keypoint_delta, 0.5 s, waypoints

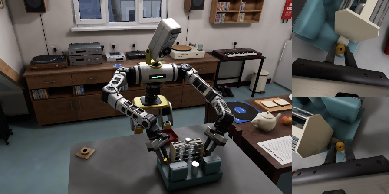R 103 779 808, 38 86 -33, -65 0 -76, 23. L 330 781 868, -44 87 -24, -49 0 87, 25. Base. Camera 856, 1 47 88, 100 -1 0

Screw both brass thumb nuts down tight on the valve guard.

R488500482513500556527500513 L488500517502500469548500467 B500500500
